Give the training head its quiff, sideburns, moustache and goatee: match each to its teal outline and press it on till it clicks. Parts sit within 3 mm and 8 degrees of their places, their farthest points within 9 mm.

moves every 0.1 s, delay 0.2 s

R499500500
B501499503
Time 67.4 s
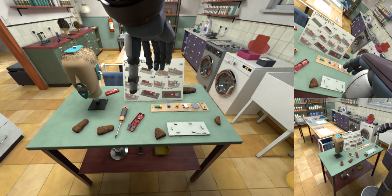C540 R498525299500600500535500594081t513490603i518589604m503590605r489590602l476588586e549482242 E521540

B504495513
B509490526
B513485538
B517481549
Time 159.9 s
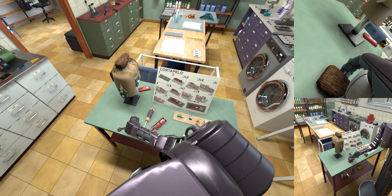C553 R473692333500600500500500600044t513511604i520567605m505567605r492534555l482533550e528625276 E465553

Rt500504500i500495500m500495500
Rt500499500i500499500m500495500
Rm500497500
Rt501510499i499494499m500496499
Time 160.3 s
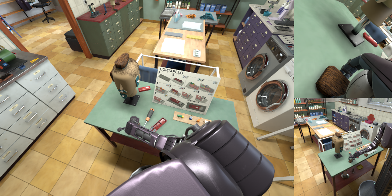C553 R473692333500600500500500600038t512513605i520564606m505562606r492534555l482533550e528625276 E465553

Rt502522496i499489498m499492497r500500498l501500498
Rt502530492i499486497m499489495
R499495499t502528493m499488496r500500497
R499489499t502528492i498485496m500487495l501500498
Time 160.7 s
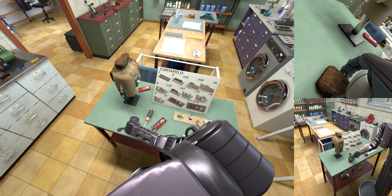C553 R473692333500600500500500600035t513514604i520563605m505561605r492534554l482533548e528625276 E465553

R499482499m500487496r500500498
R499478499r500500498l500500498
R499480499
R499486499i499485497r500500498l500500498
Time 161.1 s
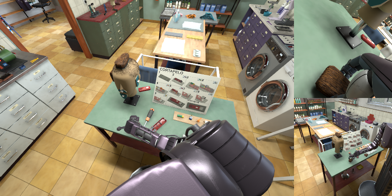C553 R473686333500600500500500600034t512515604i519563605m505561605r492533552l483533546e530625276 E465553

R499493499
Rr500500498l500501498
hold
hold
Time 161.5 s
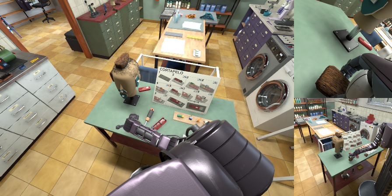C553 R473682333500600500500500600034t512515604i520563605m505561605r492533549l482533544e531625276 E465553

R501496500501501503500r500501499l500501499
R502492502502502508500
R506489504503503512500
R509487507504503515500
R513485510505503518500r499501499
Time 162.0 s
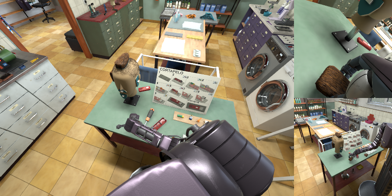C553 R474680334493600501501499600034t512515604i520563605m505561605r492534548l482535543e535625274 E465553

R515484513505503519500
R517484515505504519500e530494498
R517484516505504519500
R518484517504503519500
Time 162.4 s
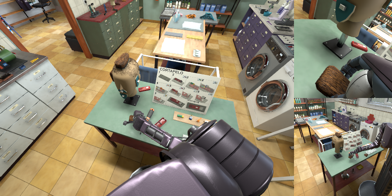C553 R478674339469595508507494600034t512515604i520563605m505561605r491535547l482535543e547624272 E465553

R519484518504503519500
R520483520505503519500
R520483521505503519500
R520481522505503519500
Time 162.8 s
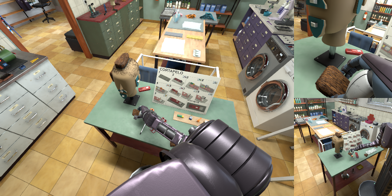C553 R485667346445582515514491599034t512515604i520563605m505561605r491535547l482535543e556621272 E465553

R520480523504503519500
R520479524504503519500
R520478525504502519500
R520475526504502519500
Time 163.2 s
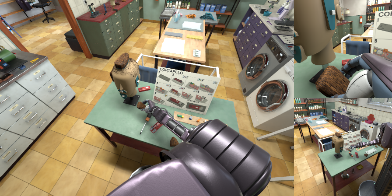C553 R493659356426563522520490597034t512515604i520563605m505561605r491535547l482535543e563618274 E465553

R519473527504502519500
R518471528503502519500
R517470528503502519500
R515467529503502519500
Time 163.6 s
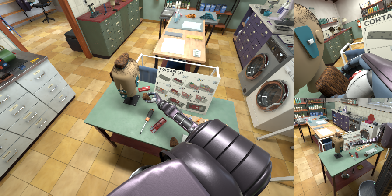C553 R501648367412540527525491596034t512515604i520563605m505561605r491535547l482535543e567613280 E465553

R512466528502502519500
R506470523501501517500
R500475517501501515500
R495483510501501511500
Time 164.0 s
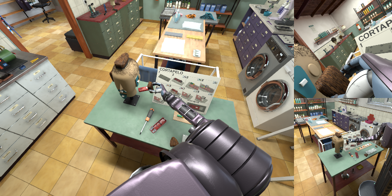C553 R506634379406514529529496596034t512515604i520563605m505561605r491535547l482535543e569609288 E465553

R491491504500501508500
R493497500
hold
hold
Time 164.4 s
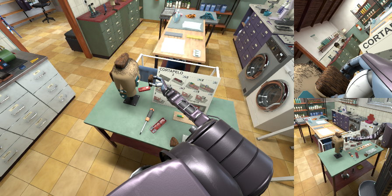C553 R505627383405500530530500595034t512515604i520563605m505561605r491535547l482535543e566610290 E465553

hold
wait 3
R499500498
hold
hold
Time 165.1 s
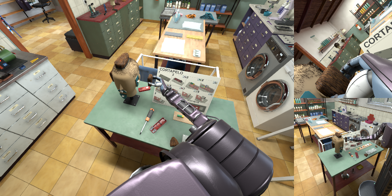C553 R504627383405500530530500595034t512515604i520563605m505561605r491535547l482535543e566610290 E465553

hold
R493499496
R486500492499499501500
R480500490
R476500490
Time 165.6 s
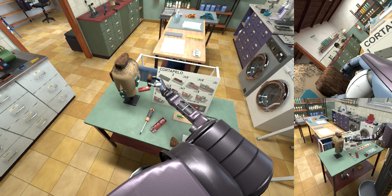C553 R502627381405500530530501595034t512515604i520563605m505561605r491535547l482535543e565611289 E465553

R474499494499500501500
R475499498
R481500501
R487500502
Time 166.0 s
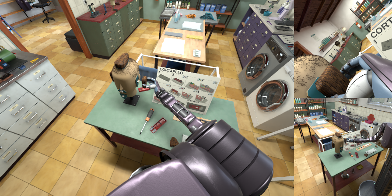C553 R493627379405499530530502595034t512515604i520563605m505561605r491535547l482535543e559615287 E465553

R492500501
R494499501
R495500500
R495500500
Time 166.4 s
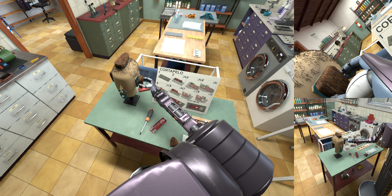C553 R489627380405499530530502595034t512515604i520563605m505561605r491535547l482535543e556616288 E465553

R495500500
R495499500
R496499500
R497499500
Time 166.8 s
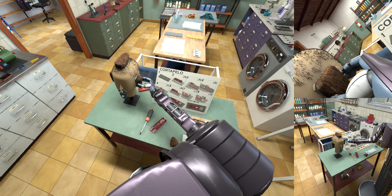C553 R487628380405499530530502595034t512515604i520563605m505561605r491535547l482535543e554616289 E465553

hold
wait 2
R498500500t504536486i498480494m499483494r500501500
R497500500t505538485i498479494m499482493
R496500500t505539484i498478494m499481493
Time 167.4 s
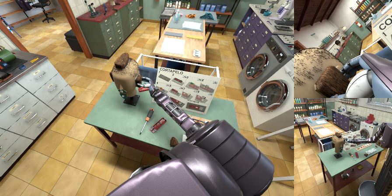C553 R486627380405499530530502595034t512515604i520563605m505561605r491535547l482535543e554616289 E465553

R495499500
R492499501
R490499502
R487500503
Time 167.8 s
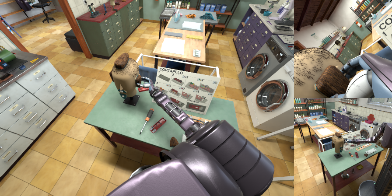C553 R485628381405499530530502595034t512516604i520563606m505561605r491536547l482535543e552617289 E465553

R486500503
R485499504
R484499504
hold
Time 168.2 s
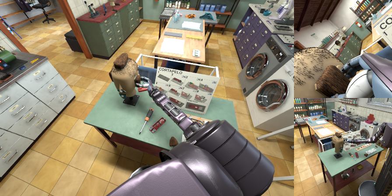C553 R483628382405499530530502595034t512515604i520562605m504560605r491536547l482535543e549617290 E465553

hold
hold
R487499502
hold
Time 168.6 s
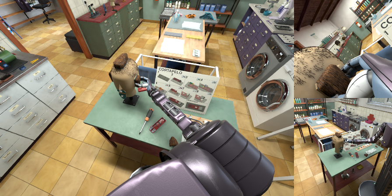C553 R482628382405499530530502595033t511515604i520562605m504560604r491536547l482535543e548617290 E465553

R490499501
R495499500
R498499498
R501499498
R501499498
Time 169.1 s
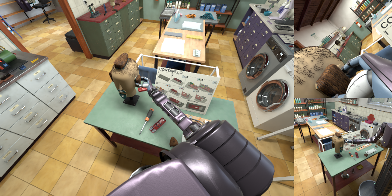C553 R484628381405499530530502595033t511515604i520562605m504560605r491536547l482535543e551617289 E465553

hold
R500499498
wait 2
R500499498t502521495i499489498m500490497
Rt500501500i500500501m500499500
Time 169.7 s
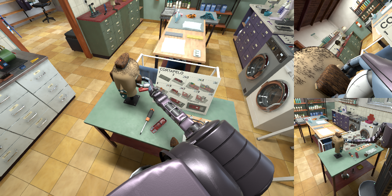C553 R485628381405499530530502595034t511515604i520562606m504560605r491536547l482535543e553617289 E465553

R500499498t500498500i500502500m500502500
Rt500496500i500504500m500504500
Rt501491499i500510499m500510500r500500501l500500501
Rm500510500r500499504l501498502
Rt501496500i499504499m501506500r500499503l500499504
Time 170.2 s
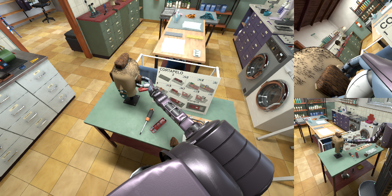C553 R485628381405499530530502595043t511511604i520567606m504565605r491536547l482535543e553617289 E465553

Rt501500501m501501500r500499505l500499503
Rt501502501i500498500r500499504
R501499499r500499504l500500501
R505499497r500500502l501500501
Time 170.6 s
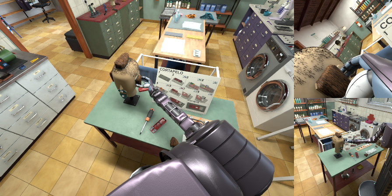C553 R485628381405499530530502595052t513507605i520571605m505571605r491534553l482533547e553617289 E465553

R509499496t500501500r500500502
R515500494r500500501l500500501
R520499492l500500501
R523501492496501499500l500500501
